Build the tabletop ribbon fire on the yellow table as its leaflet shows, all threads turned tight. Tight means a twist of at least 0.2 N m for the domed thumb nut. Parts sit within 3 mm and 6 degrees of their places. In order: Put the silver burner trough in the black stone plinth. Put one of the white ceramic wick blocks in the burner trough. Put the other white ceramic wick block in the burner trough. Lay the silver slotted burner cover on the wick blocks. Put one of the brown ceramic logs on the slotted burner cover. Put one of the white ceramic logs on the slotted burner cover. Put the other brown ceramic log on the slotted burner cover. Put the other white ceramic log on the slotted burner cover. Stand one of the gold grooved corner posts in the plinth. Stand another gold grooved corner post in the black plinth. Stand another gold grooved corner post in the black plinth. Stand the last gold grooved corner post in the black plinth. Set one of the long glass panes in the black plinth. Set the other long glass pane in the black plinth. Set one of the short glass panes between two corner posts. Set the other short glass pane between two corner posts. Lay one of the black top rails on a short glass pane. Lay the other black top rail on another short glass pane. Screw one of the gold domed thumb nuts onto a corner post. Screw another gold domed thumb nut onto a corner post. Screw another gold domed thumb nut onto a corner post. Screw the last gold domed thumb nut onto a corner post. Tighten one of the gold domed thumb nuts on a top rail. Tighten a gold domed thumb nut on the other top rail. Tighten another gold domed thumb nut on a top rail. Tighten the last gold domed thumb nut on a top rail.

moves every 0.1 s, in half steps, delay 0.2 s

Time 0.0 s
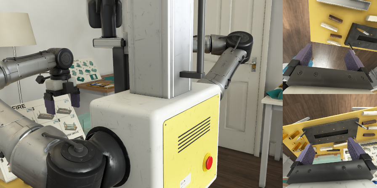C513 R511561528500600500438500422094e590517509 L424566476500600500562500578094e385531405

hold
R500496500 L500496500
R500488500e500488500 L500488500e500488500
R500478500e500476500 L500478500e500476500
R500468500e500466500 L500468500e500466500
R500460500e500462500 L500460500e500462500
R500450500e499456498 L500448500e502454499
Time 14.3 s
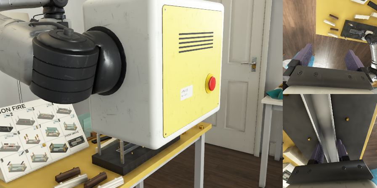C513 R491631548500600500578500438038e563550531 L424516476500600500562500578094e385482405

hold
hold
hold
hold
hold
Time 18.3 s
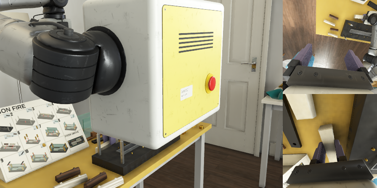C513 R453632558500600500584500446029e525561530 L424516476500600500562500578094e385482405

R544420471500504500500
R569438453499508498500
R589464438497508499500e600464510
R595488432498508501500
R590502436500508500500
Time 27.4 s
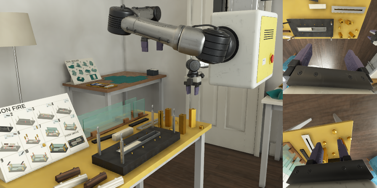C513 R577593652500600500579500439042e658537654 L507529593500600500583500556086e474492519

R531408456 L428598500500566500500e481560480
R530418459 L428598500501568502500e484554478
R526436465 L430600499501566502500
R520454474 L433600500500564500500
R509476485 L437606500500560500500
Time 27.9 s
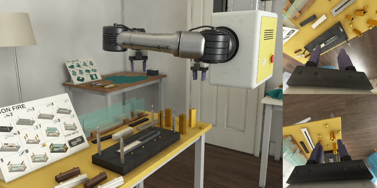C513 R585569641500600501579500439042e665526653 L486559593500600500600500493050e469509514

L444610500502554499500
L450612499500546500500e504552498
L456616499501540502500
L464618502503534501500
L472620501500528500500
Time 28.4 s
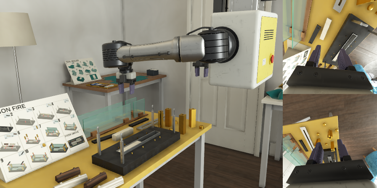C513 R586567640501600500579500439042e666524653 L473586593500600499588499453050e469525513

L481616501500520500500
L487610501501514502500e524554520
L494590500501508502500
L498564501
L501534502
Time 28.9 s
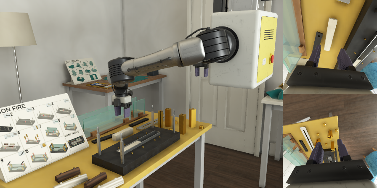C513 R586567640501600500579500439042e666524653 L468616593500600499578499438050e475541518

hold
L498500501
hold
L500504500
L501522502
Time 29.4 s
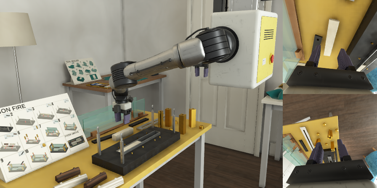C513 R586567640501600500579500439042e666524653 L468620594500600500578500438050e477543518

L501544502
L500560500502500499500
L502562499502500499460
L500546500500500500460
L501522502501500502460
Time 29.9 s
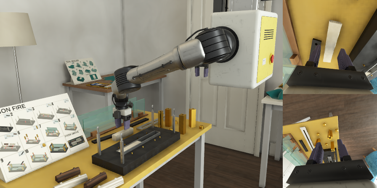C513 R586567640501600500579500439042e666524653 L468632594500600500578500438050e481551521

L498508501501500502460
L499502498500500500462
hold
hold
L500500500
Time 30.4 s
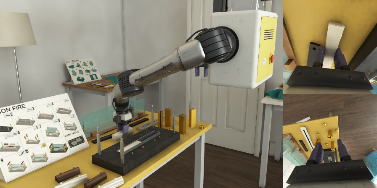C513 R586567640501600500579500439042e666524653 L468635594500600500578500438029e483553522

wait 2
L503480497
L508458492e473468481
L522438480
L541434463
L562446446
L574462434
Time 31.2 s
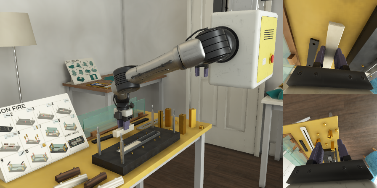C513 R586567640501600500579500439042e666524653 L471625591500600501578501438029e475545514

L582476426e472484440
L584488426e480490448
L581496429e488500455
L573502437e493506464
L557510450
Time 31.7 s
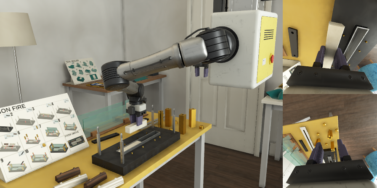C513 R586567640501600500579500439042e666524653 L491617572500600501578501438029e468541499

L540516466
L519512483
L507504495
L500500500
hold
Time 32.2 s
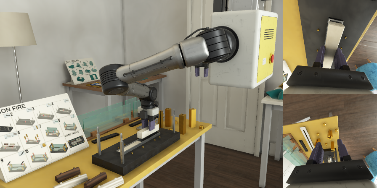C513 R586567640501600500579500439042e666524653 L502620562500600500578500438029e468543495

hold
L501504502
L503508501
L502510499
L500510500
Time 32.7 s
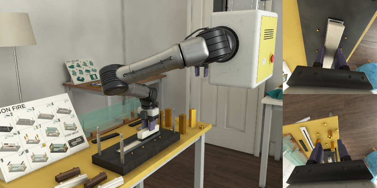C513 R586567640501600500579500439042e666524653 L503621563500600500578500438029e468544495

L500512500
L500512500
L500510500
L500510500
L500512500
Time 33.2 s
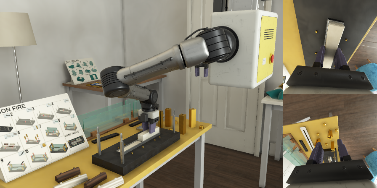C513 R586567640501600500579500439042e666524653 L503624563500600500578500438029e469546495

L500512500
L500512500
L500510500
L500510500
L500510500
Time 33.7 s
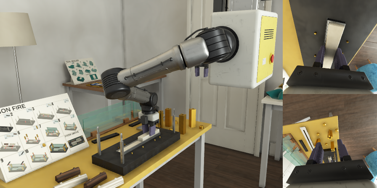C513 R586567640501600500579500439042e666524653 L503627563500600500578500438029e470548495

hold
L500502500
hold
hold
L500500500500500500513
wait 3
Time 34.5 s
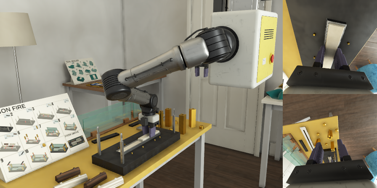C513 R586567640501600500579500439042e666524653 L503628563500600500578500438029e470548496

hold
hold
hold
hold
L500486500
L500474500
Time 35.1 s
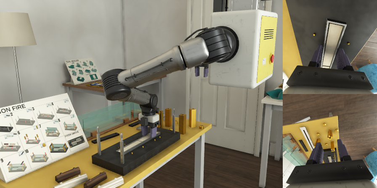C513 R586567640501600500579500439042e666524653 L503628563500600500578500438042e470548496

L498468501
L500472500
L500482500
L500494500
hold
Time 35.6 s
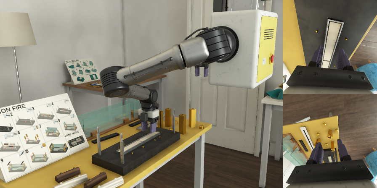C513 R586567640501600500579500439042e666524653 L503622562500600500578500438042e468545495

hold
B500496500
B499486500
B499477500
B500476500
hold
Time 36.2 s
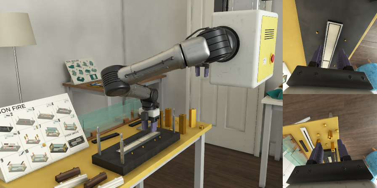C513 R589568643501600500579499439042e670524657 L506622566500600500578500438042e472545498

hold
hold
hold
hold
hold
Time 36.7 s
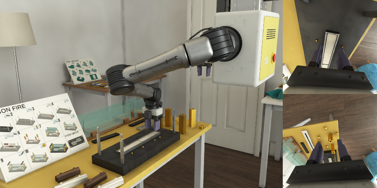C513 R591568646501600500579500439042e671524660 L508622569500600500578500438042e474545501

hold
hold
hold
R482514503500500500524 L497476497
R459532506 L491450489500500500503
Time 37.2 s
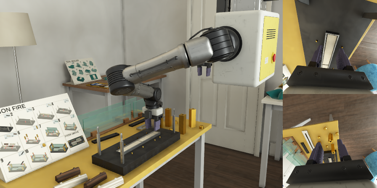C513 R591567646501600500579500439042e672524660 L508622569500600500578500438042e474545501

R434550508500502500500 L473430472500502500500
R419562513 L459424454
R410570512500502500500 L442430435500504500500
R406572514 L432442422500504500500
R404574514501502502500 L427458416498506501500e492454395
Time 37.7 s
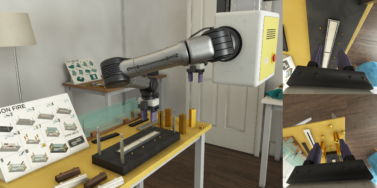C513 R571583650501600500579499438066e654540663 L498603558500600501577500436045e469534488

R405576516 L424470413498506501500e502460397
R407576516500502500500 L423478411500504500500e511466398
R407576516 L422482409499504498500e517468397
R407578516503502501500 L421486410500506500500
R409578517 L420490412500506500500
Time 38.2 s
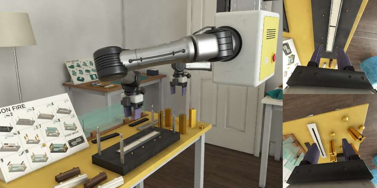C513 R548602653501600499578498437066e629555659 L479596536500600500574500433045e470523459

R417580513501502502500 L421492410500504500500
R425578512501502502500 L421492410498504501500
R446568510 L421492410498506501500
R466552508 L421494410500506500500
R485530506 L422502409500504500500
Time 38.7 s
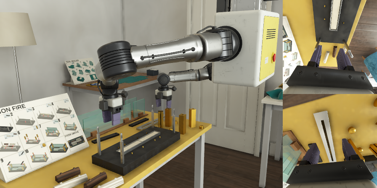C513 R528622657501600500577499436066e608563651 L457593512500600500571500429045e478520438

L422510409500504500500
L422520413499506503500e514492477
L426532416499506503500
L430550421500504500500
L439570428500504500500
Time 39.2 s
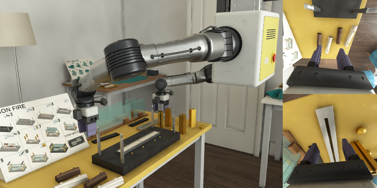C513 R526626657501600500577500436066e606565649 L436597488500600500567500426045e483519430

L454586448
L470594465
L484586483498502501500
L495566493
L500536500
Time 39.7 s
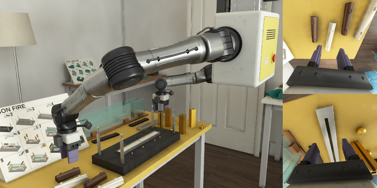C513 R526626657500600500577500436066e606565649 L424619475500600500566500424045e480527436

hold
L500502500
hold
R500504500
R500524500
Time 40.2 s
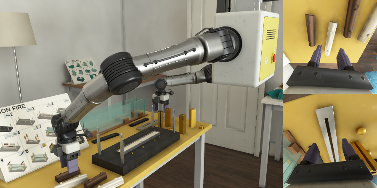C513 R526626657500600500577500436066e606565649 L424623475500600500565500424045e479529438

R499546498
R501560497500502500500 L500500500
R501562497500502500460
R500544500500500500460
R500524500500500500460
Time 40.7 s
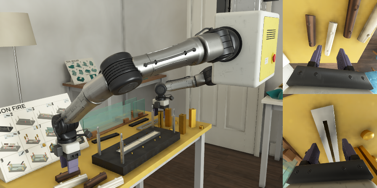C513 R526639657501600500576499435066e603569645 L424623475500600500565500424045e479529438

R501508502500500500460
R500502500501500502460
R500500500501500502460
R500500500500500500490
R500500500500500500490
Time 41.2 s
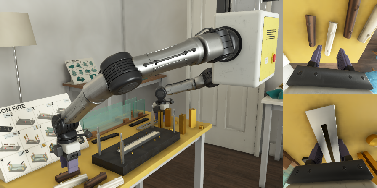C513 R526641657500600500576500435046e603570644 L424623475500600500565500424045e479529438

R500500500500500500490
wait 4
R500474500e505486511 L492500517
R498446496e511476521 L485500537500498500500
R496416495 L477500558
R494396485 L473500564500496500500
R492386471 L476500556
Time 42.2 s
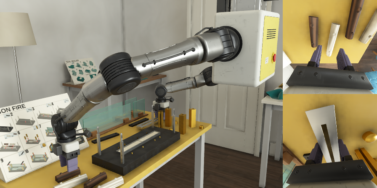C513 R526631656500600501576500435046e605566648 L421624482500600500566500425045e476530444

R489388459 L481500543
R484394442 L488500523501498502500
R480402428 L497500508
R478416412498498501500 L500500500500500500500
R476428402
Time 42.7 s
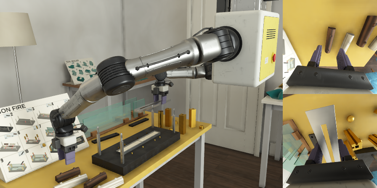C513 R522602644500600501576500435046e604559652 L417624491500600500568500426045e474533452

R473444394e446492480
R470454389e438478483
R471468384499498498500e433472480
R471476384e430472473
R470488382498498501500e431486460
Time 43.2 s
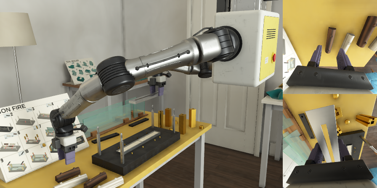C513 R516588618500600501577500436046e589554648 L417624491500600500567500426045e474533452

R470496382e432484457
R472510382498498501500e433492448
R471522386e438508435
R473540390
R475558400
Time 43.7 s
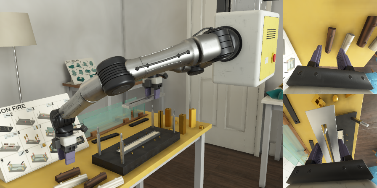C513 R508588587501600501578500437046e570552634 L417624491500600500567500426045e474533452

R480580417
R485596435 L500500500
R490606456
R493606473
R497590488500498500500e514542466
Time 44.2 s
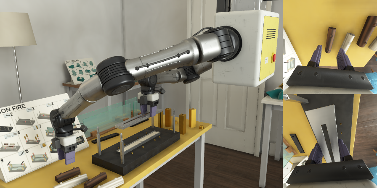C513 R502608564501600500578500437046e563563616 L417623491500600500567500426045e474533452

R498566496
R500536500
R499510503499500503500
hold
hold
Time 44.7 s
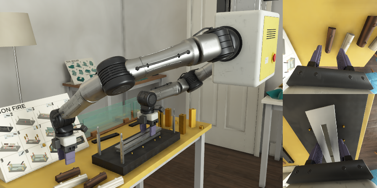C513 R501626561501600501578500438046e565569610 L417623491500600500567500426045e474533452

R500500500
R500504500
R498508501
R498510501
R500510500
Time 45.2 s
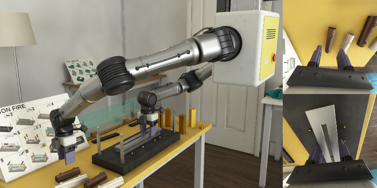C513 R501626561500600500578500438046e565570610 L417623491500600500567500426045e474533452

R500510500
R500510500
R500510500
R500508500
R500504500
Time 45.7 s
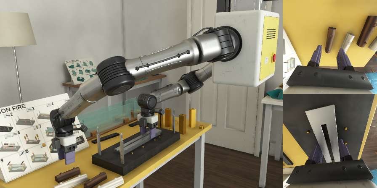C513 R501629561500600500578500438046e566571609 L417623491500600500567500426045e474533452

hold
R500500500
hold
R500500500500500500514
hold
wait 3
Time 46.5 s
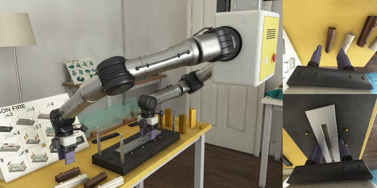C513 R501630561500600500578500438046e566571609 L417623491500600500567500426045e474533452

hold
hold
hold
R501474502
R504444505
R513416516
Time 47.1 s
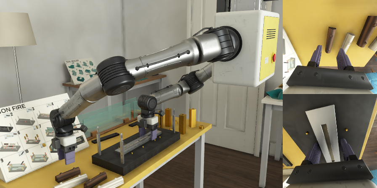C513 R501630561500600500578500438060e566570610 L417623491500600500567500426045e474533452

R524400527
R541396539
R554402551
R567416565e541468582
R574428573e552466587
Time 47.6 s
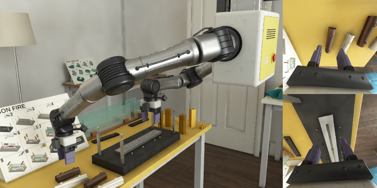C513 R510603569500600500578500438060e570563625 L417623491500600500567500426045e474533452

R581440579e559450594
R586450581e571452591
R588458584e588464584
R590464584
R590468586
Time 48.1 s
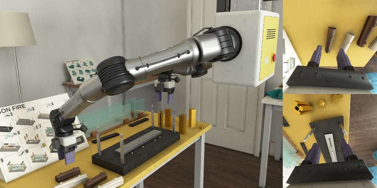C513 R529588588499600500578501438060e588553648 L417623491500600500567500426045e474533452

R590472586
R591472587
R591472587
R591472587
R590472586
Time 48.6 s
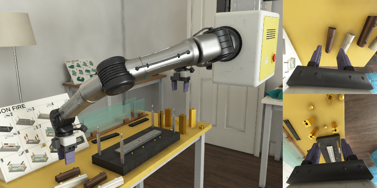C513 R556579613500600500578500438060e619543663 L417623491500600500567500426045e474533452

R589472586
R588472584
R587472583
R583474578
R567478565
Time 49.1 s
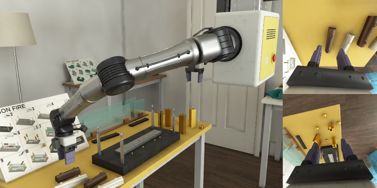C513 R580571636500600500578500438060e657528665 L417623491500600500567500426045e474533452

R548484547
R524490525
hold
R500500500
hold
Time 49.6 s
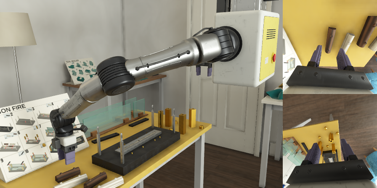C513 R591567646500600500578500438060e672520660 L417624491500600500567500426045e474533452

L500504500
L500522500e498510512
L500544500500498500500e499520522
L500560500e500534530
L499564498500498500460e501540534
